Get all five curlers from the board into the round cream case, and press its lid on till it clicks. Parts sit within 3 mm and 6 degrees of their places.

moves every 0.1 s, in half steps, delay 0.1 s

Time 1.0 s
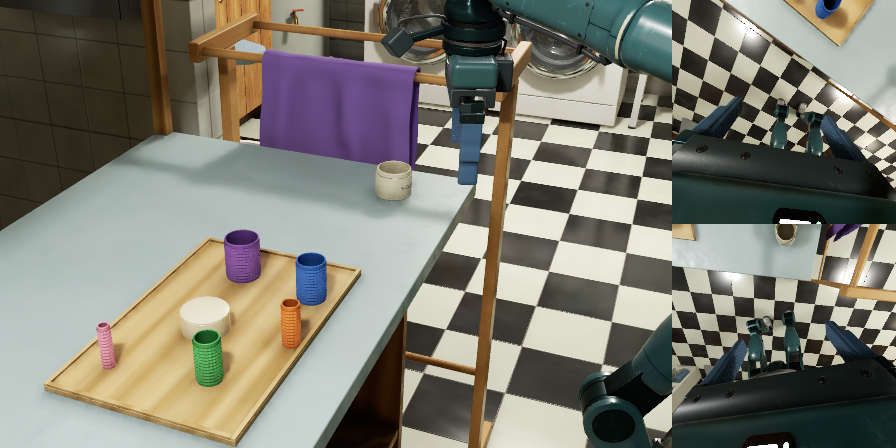C527 R568576564499600500506500600110e614534623 L536595476499600500506500600110e586553422

hold
B500501497
B501504489
B501508477
B502512466
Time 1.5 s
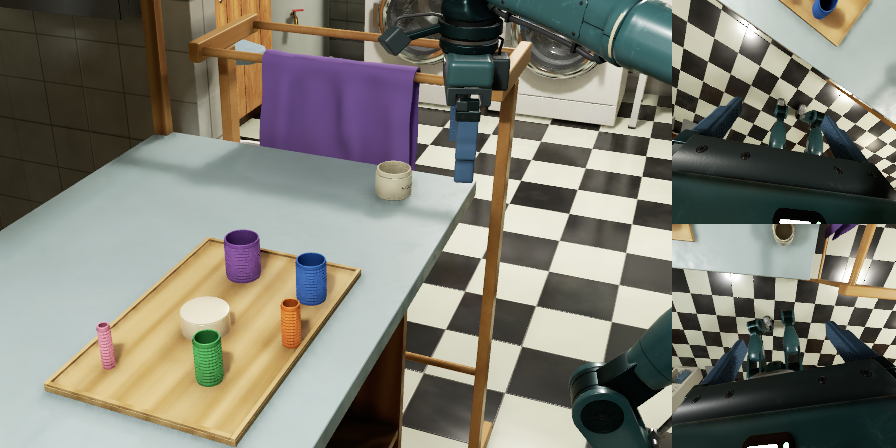C527 R569576566499600500510500600110e617534623 L534595478499600500510500600110e582553423

B503516456
B503519447
B504521440
B505523434
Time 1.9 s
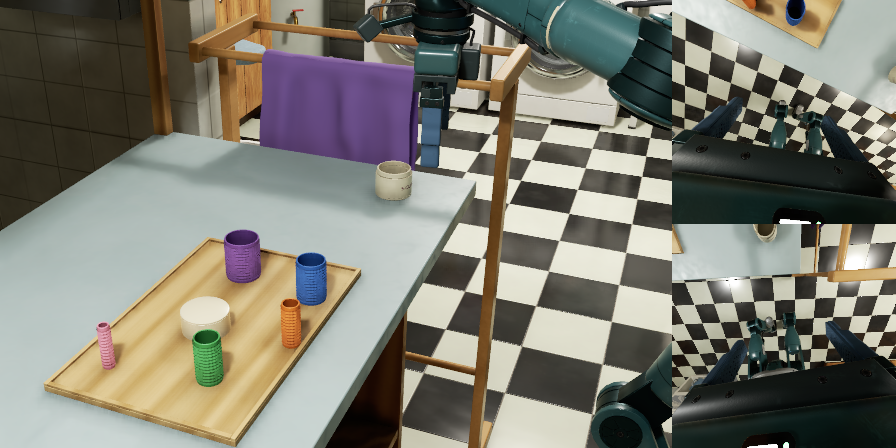C527 R576576572499600500526500597110e632534620 L527595491499600500526500597110e566553429

B505525429
B505526425
B505527423
B505527424
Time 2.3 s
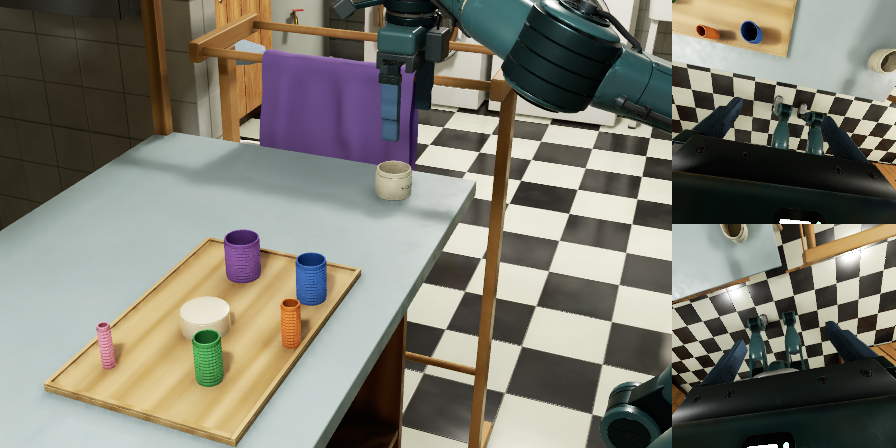C527 R587576579499600501547500588110e653534613 L521595512499600500547500588110e544553442

B505526426
B505524430
B505523434
B504521441
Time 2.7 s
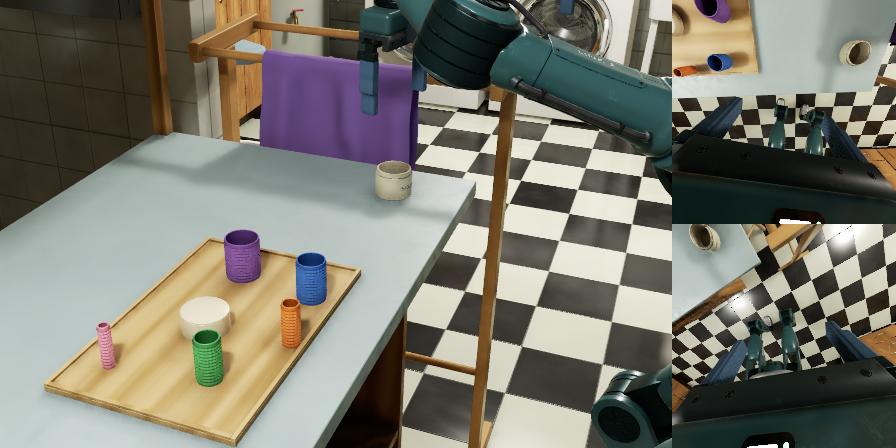C527 R599576583499600501565500576110e670534602 L519595532499600500565500576110e527553459

B503517450
B503514459
B502511469
B501507480
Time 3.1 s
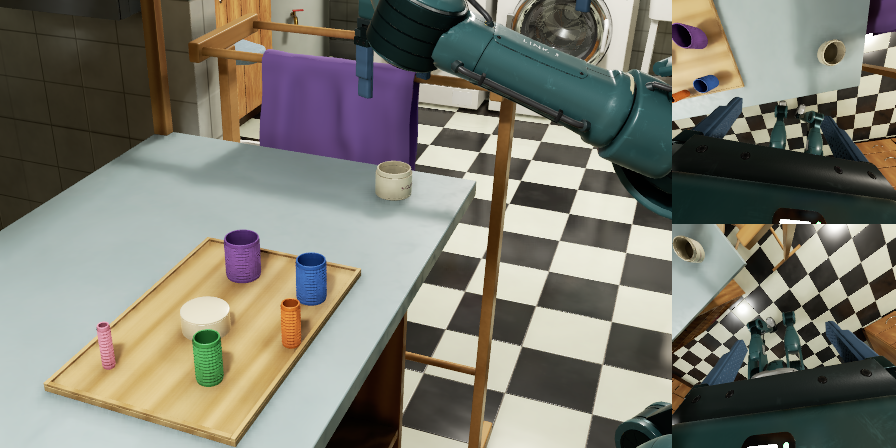C527 R606576585500600501575500567110e680534594 L520595544499600501575500567110e518553471

B500503491
hold
hold
hold
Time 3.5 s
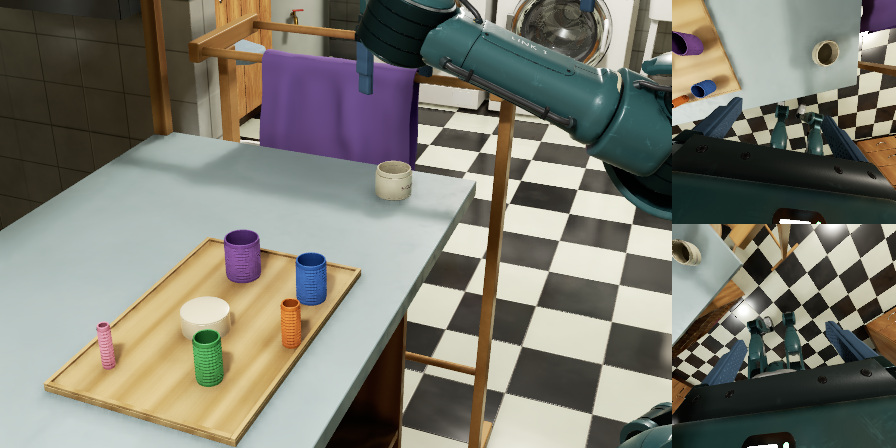C527 R607576585500600501576500566110e681534593 L521595546499600501576500565110e518553472

hold
L497500498500500500494
L493502493500498500489
L479508481501494503500
L463514465502488504494
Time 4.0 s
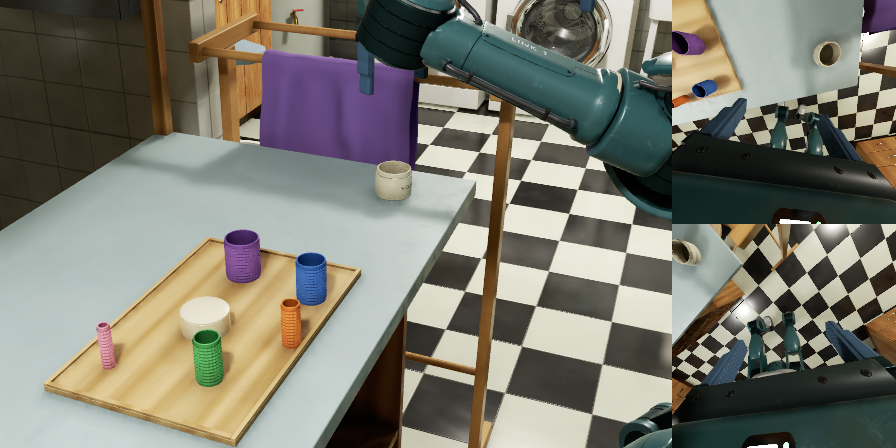C527 R607576585500600501576500565110e681534593 L518596544498600501574501567099e517554470

L447518449502484504500
L434520438501480506494
L425524432503478507500
L422526430503478507494e496520432
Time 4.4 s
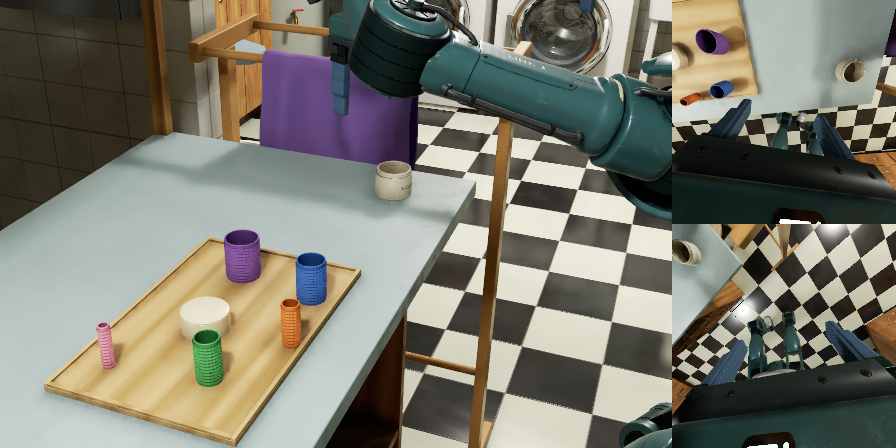C527 R607576585500600501576500565110e681534593 L504600531494600503563502577087e514559456

L422526427503478507500
L422524427504476508495
L422524427504476508500
L422524427502476508494
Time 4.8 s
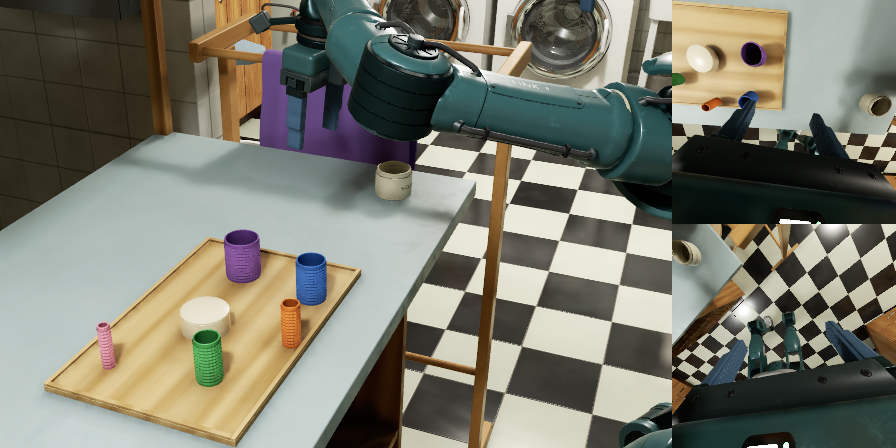C527 R607576584500600501576500565110e681534593 L487606514489599504549502587076e514564442

L422526427502476508500
L422528427503476507495
L420526426503476507500e509514465
L422526427502478508494
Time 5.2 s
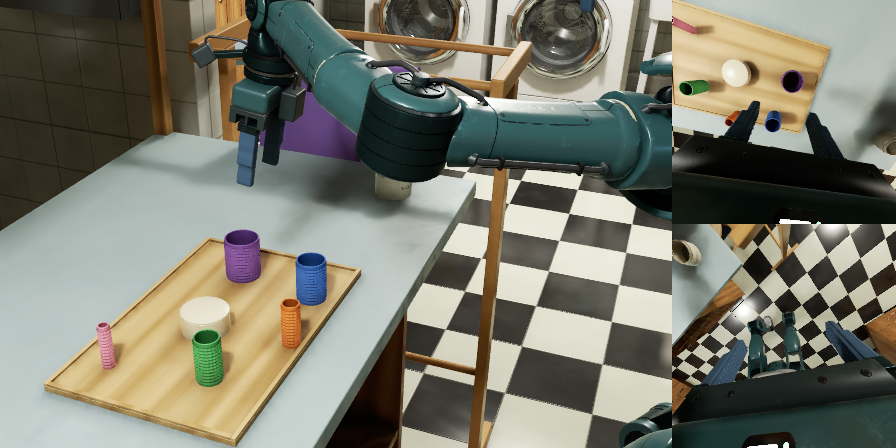C527 R607576584500600501576500565110e681534593 L469612498483599503531503595065e516569433

L421524428503476509500
L421526428504476508494
L422530427504476508500
L423530428502478508495
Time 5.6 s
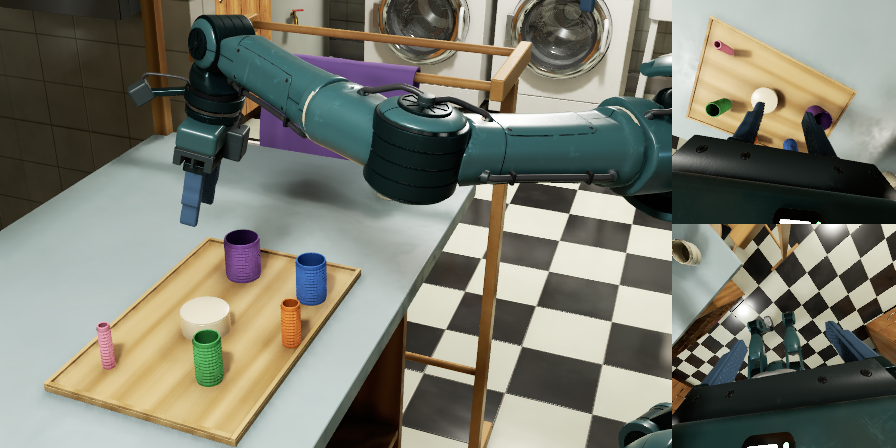C527 R607576584500600501576500566110e681534593 L451618482477597502513501599053e517573428

L428532431503480507500
L433534439503484507494
L446532451501490506500
L461528466501494503494
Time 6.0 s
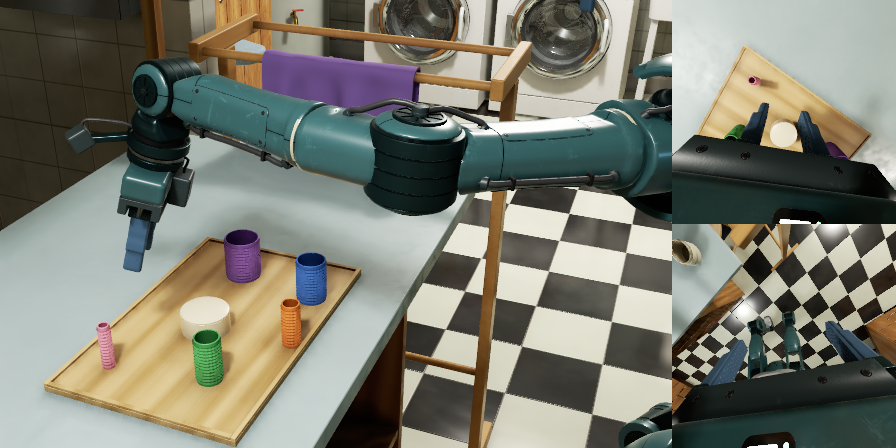C527 R607576584500600501576500565110e681534593 L437626468473596500501500600042e516575430

L478518483e494496513
L490508493
hold
hold
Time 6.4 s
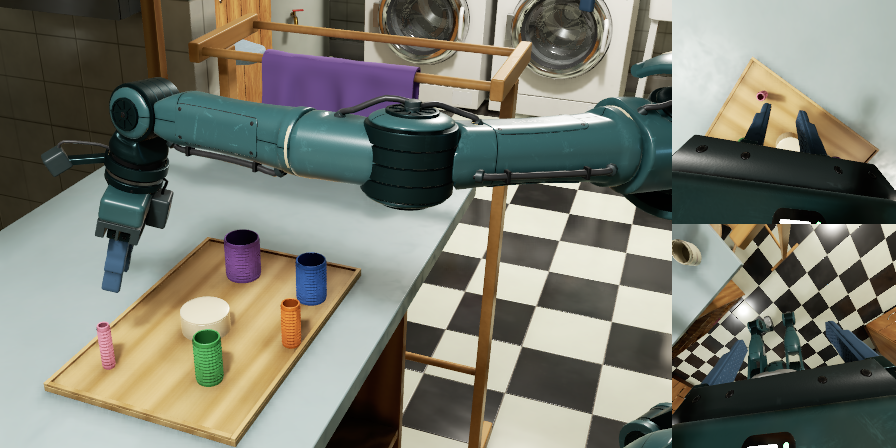C527 R607576585500600501576500565110e681534593 L434628465473596500500500600036e516575431

L500500500
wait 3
L499504494
L499508484
L495512468
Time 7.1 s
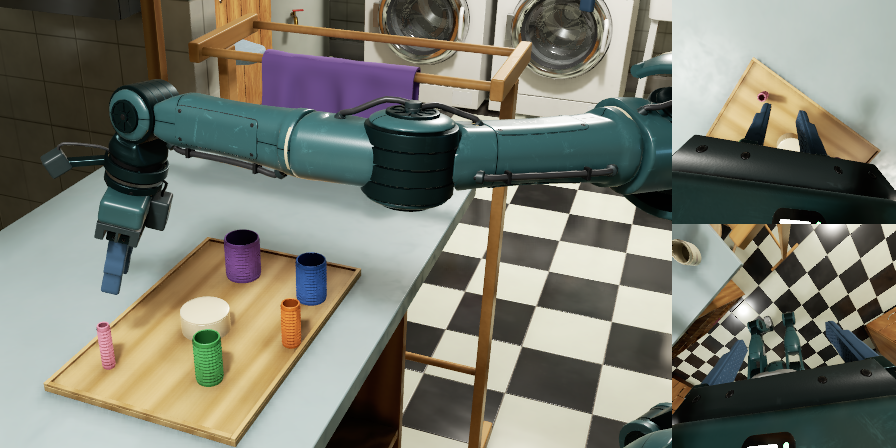C527 R607576585500600501576500565110e681534593 L434629463473596500500500600036e516575431

L491514457
L492514463
L495512475
L499508487
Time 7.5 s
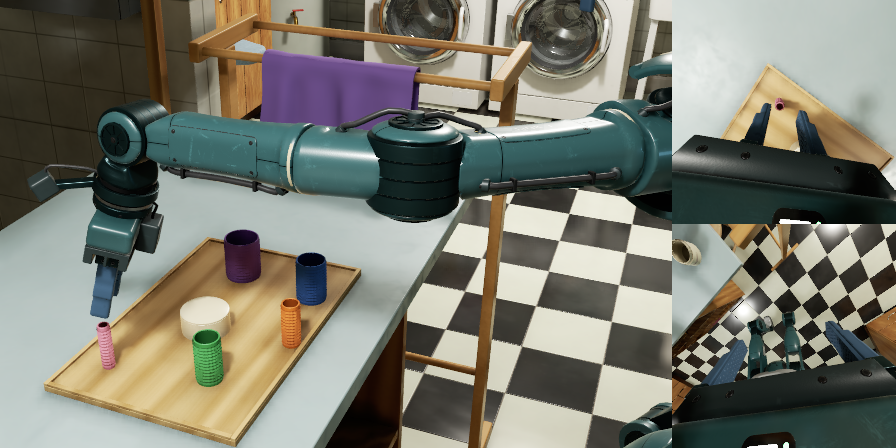C527 R607576584500600501576500565110e681534593 L432632456473596500500500600036e517577428

L499504494
hold
hold
hold
L499508502
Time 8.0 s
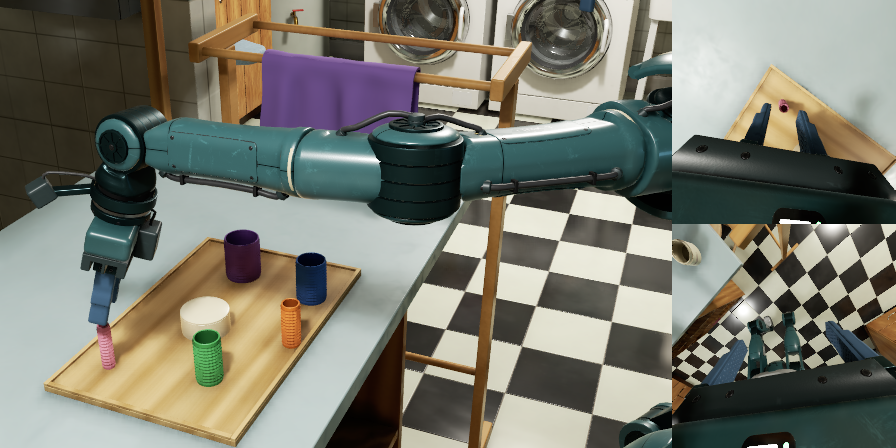C527 R607576585500600501576500565110e681534593 L432633455473596500500500600036e517577428

L497518501500500500492
L496526499
L494530501
L494528501
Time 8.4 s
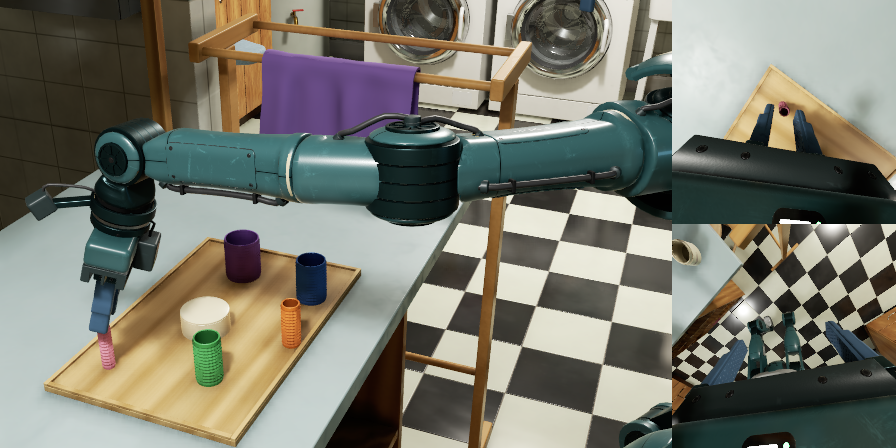C527 R607576584500600501576500565110e681534593 L431638455473596500500500600028e516578430

L496520499
hold
L500502500
L500500500500500500484
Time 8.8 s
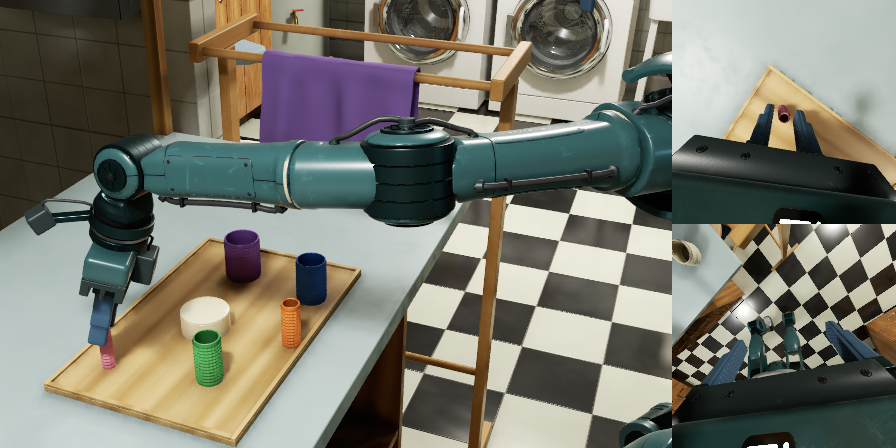C527 R607576584500600501576500565110e681534593 L430641455473596500500500600028e516579431

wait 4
L500500500500500500495
hold
hold
L502494504500500500490
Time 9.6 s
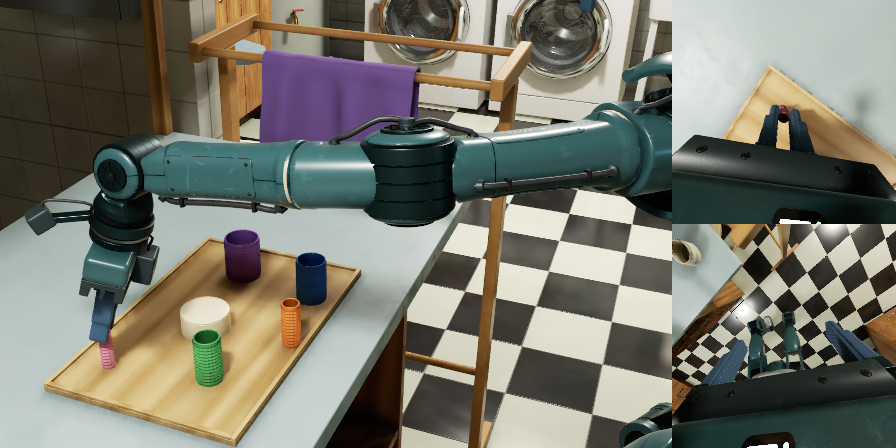C527 R607576584500600501576500565110e681534593 L430641455473596500500500600016e516579431

L506484509
L517464521
L527446535
L539436553
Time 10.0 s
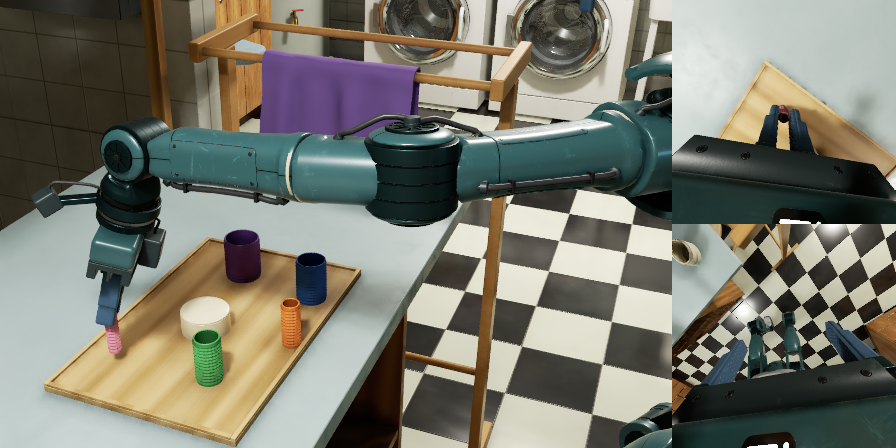C527 R607576584500600501576500565110e681534593 L434633460472596500500500600015e517577428

L550440566
L556458575
L558478578
L559492580e495490511
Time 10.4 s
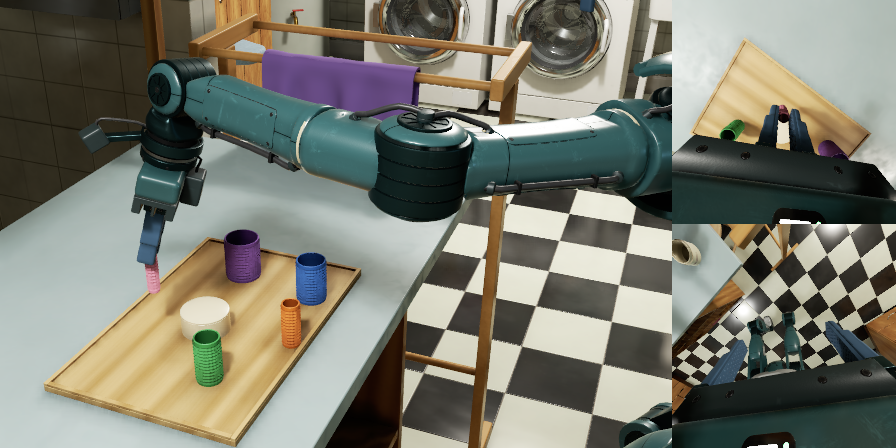C527 R607576584500600501576500565110e681534593 L446623476472596500500500600015e517575427

L559498580e492488519
L559500580e491488523
L558502578e491488528
L559502577498500499500
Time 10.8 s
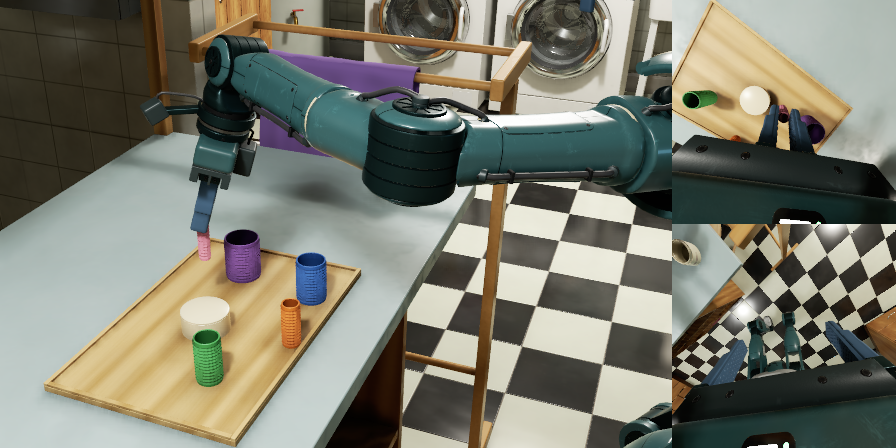C527 R607576585500600501576500565110e681534593 L459623493472596500500500600015e516572431

L561502578
L558500578
L558500578
L559500580
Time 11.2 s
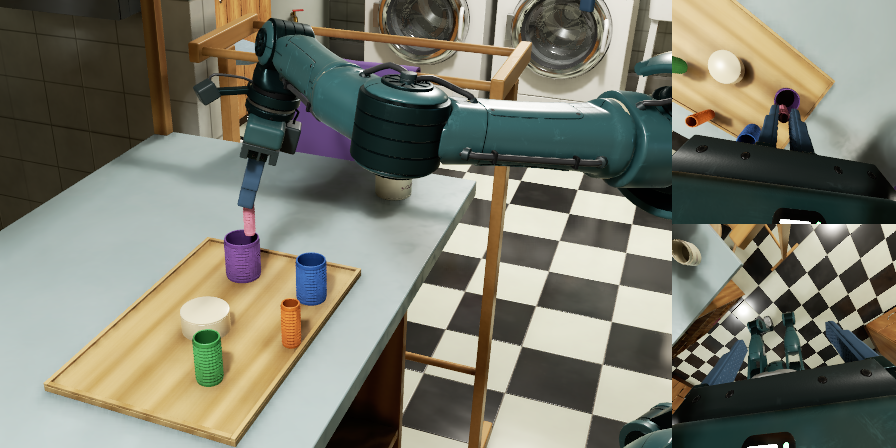C527 R607576584500600501576500565110e681534593 L472623511472596499500501600015e513570441

L559500580e493482560
L559502580e496480563
L556500577
L556500577
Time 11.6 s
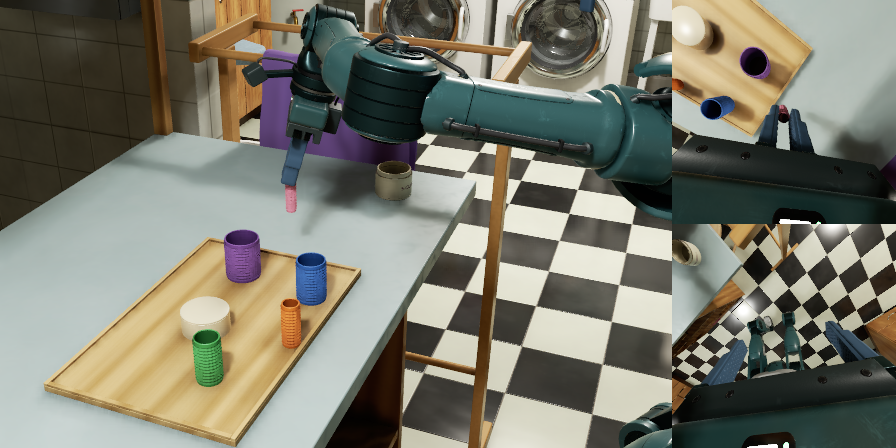C527 R607576584500600501576500565110e681534593 L485623529472596499500501600015e512566455

L558500578
L558502578
L558500578
L558500578
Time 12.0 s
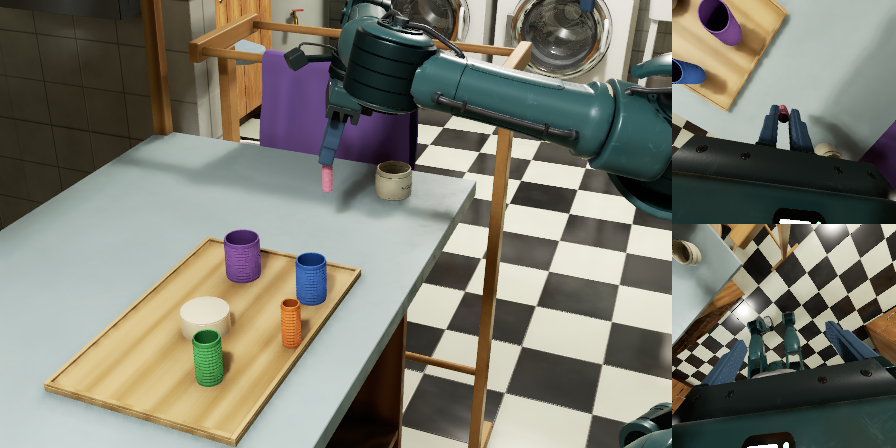C527 R607576584500600501576500565110e681534593 L498623546472596500500500600015e514565472

L558500578
L558500578e528490580
L559500580
L558500578
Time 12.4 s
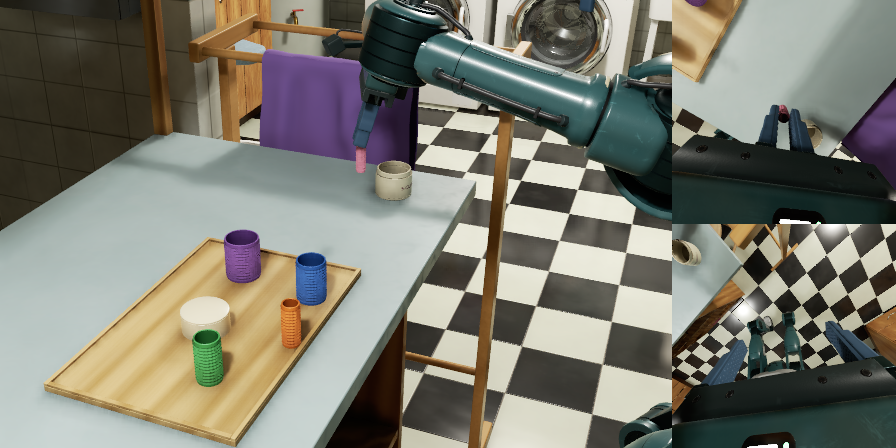C527 R607576585500600501576500565110e681534593 L511623564473596500500500600015e520563490

L558502578
L553500575
L548500567
L538504550
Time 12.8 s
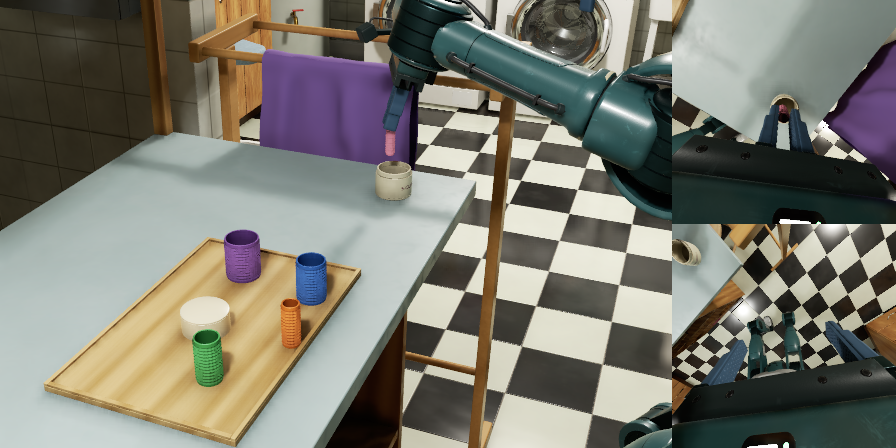C527 R607576585500600501576500565110e681534593 L523624580473596499500501600015e530565506

L525506534502500501500
L514510519
L506512509
L501512503
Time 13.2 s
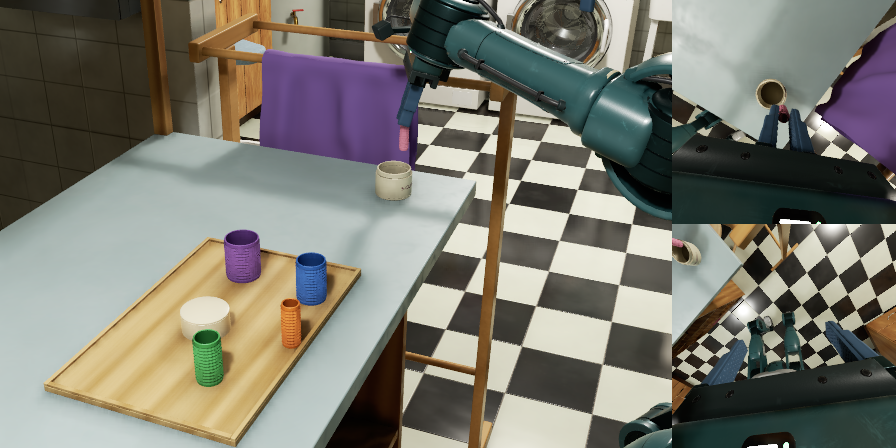C527 R607576584500600501576500565110e681534593 L527626585472596500500500600015e534567511

L500510500
L498508499
L498504499
L500502500
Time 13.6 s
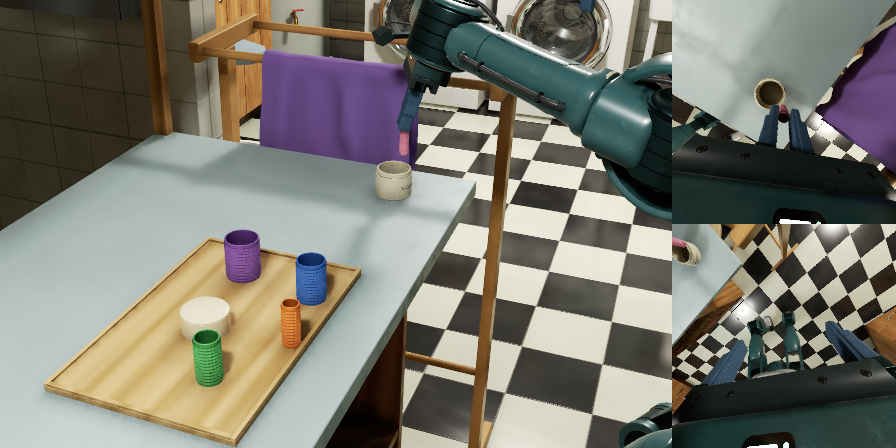C527 R607576584500600501576500565110e681534593 L527627585472596500500500600015e534568511

hold
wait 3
L496500495
L492500487
L484500477
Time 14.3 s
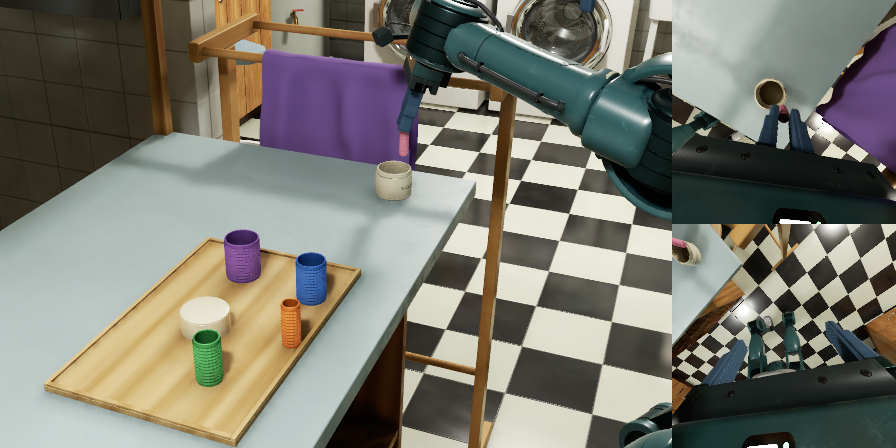C527 R607576585500600501576500565110e681534593 L527627584472596500500500600015e533568510

L482502470
L483502476
L489502485
L496504492
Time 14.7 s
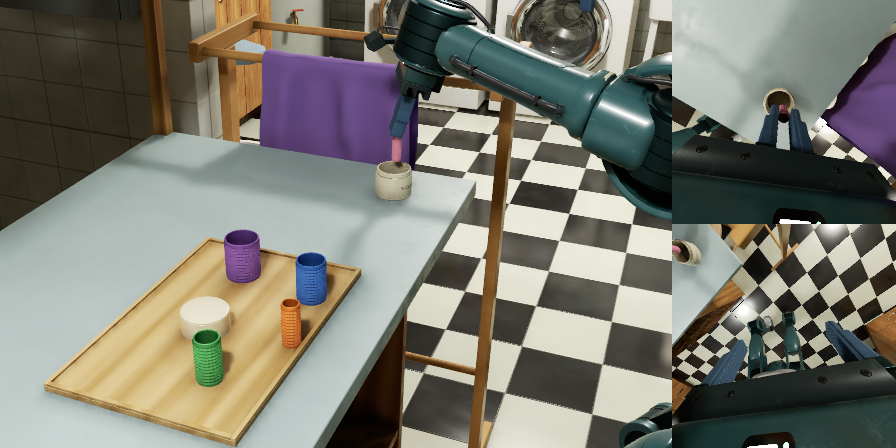C527 R607576584500600501576500565110e681534593 L523628579472596500500500600015e529567505

L499504497
hold
hold
hold
hold
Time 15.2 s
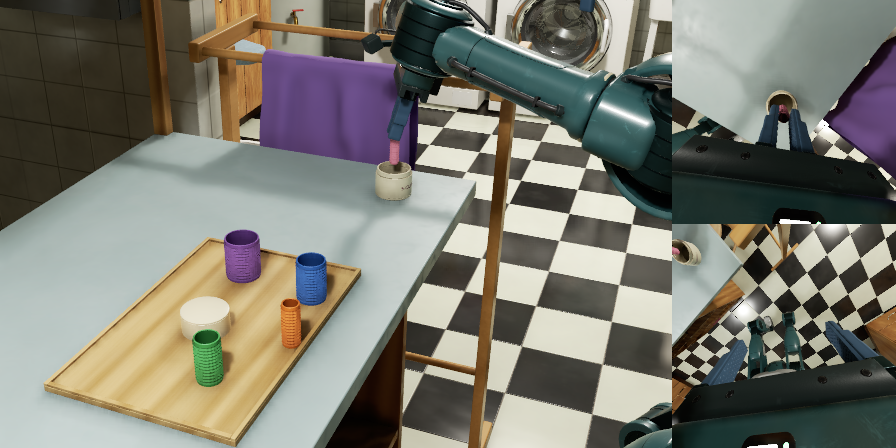C527 R607576584500600501576500565110e681534593 L523628579472596500500500600015e529567505

hold
L500504500
L502510501
L502512501
L500512500
L500512500
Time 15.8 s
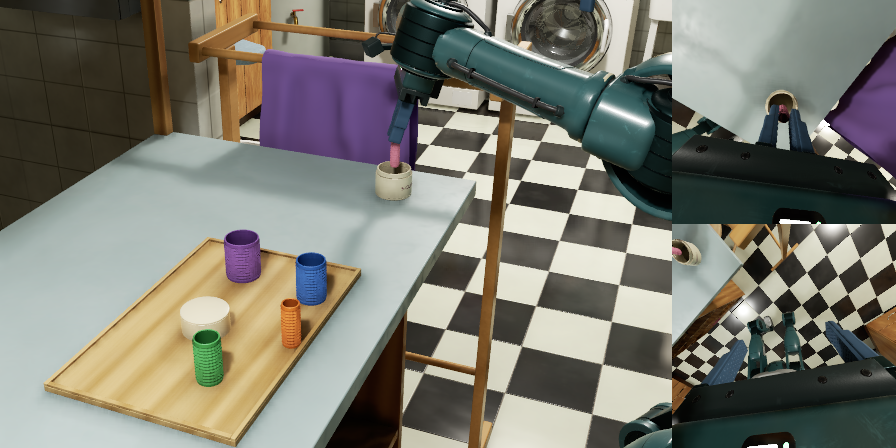C527 R607576585500600501576500565110e681534593 L523630579472596500500500600015e529568505

L500516500
L500522500
L498528499
L500532500
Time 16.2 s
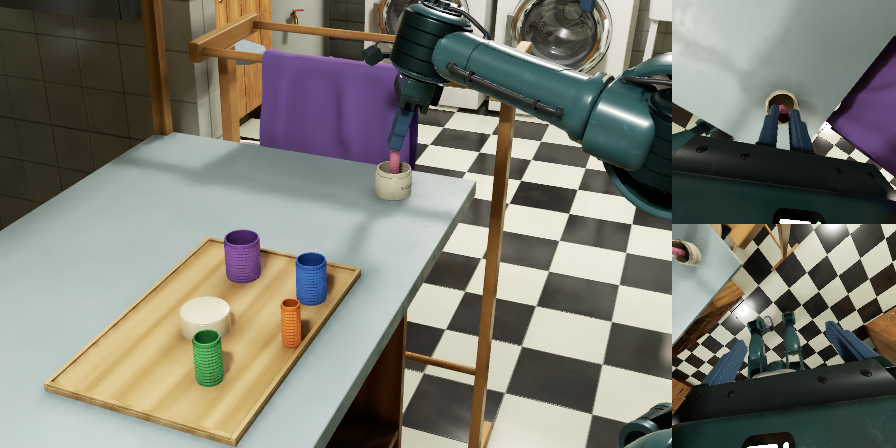C527 R607576585500600501576500565110e681534593 L523635579472596500500500600015e528571506

L500532500
L500524500
L500514500
L500508500
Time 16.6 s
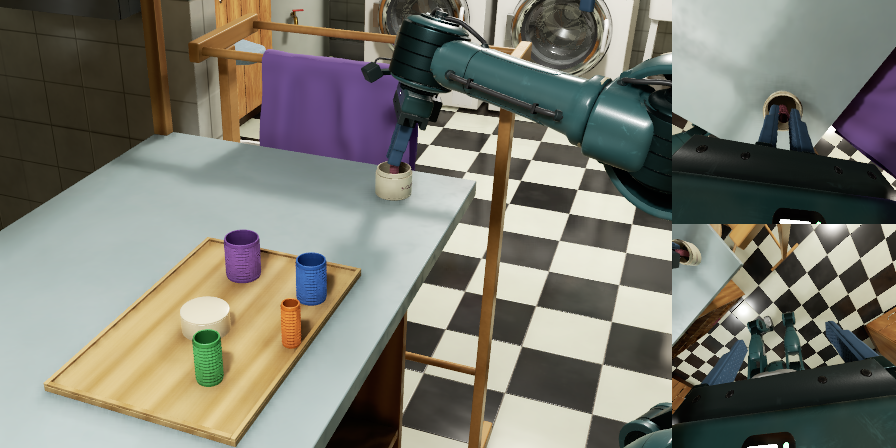C527 R607576585500600501576500565110e681534593 L523640579472596500500500600015e528573506

L500504500
hold
hold
L500500500500500500510
L500500500500500500509
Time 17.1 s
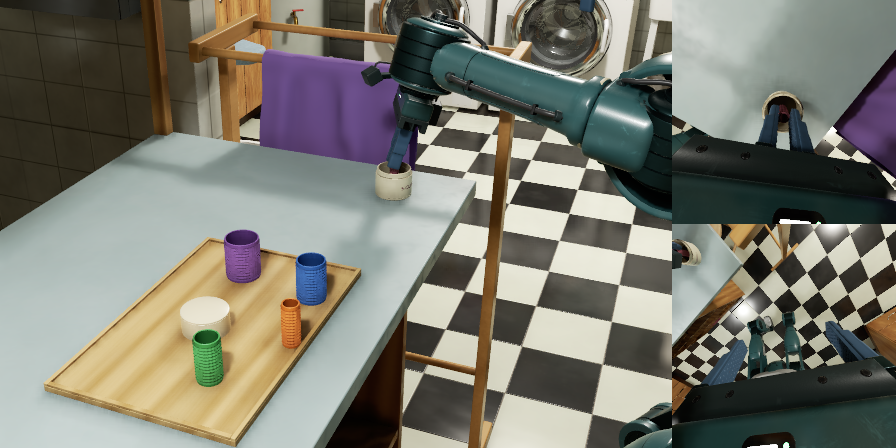C527 R607576584500600501576500565110e681534593 L523641579472596500500500600015e528574506

hold
hold
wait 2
L500494500
L499484497500500500503
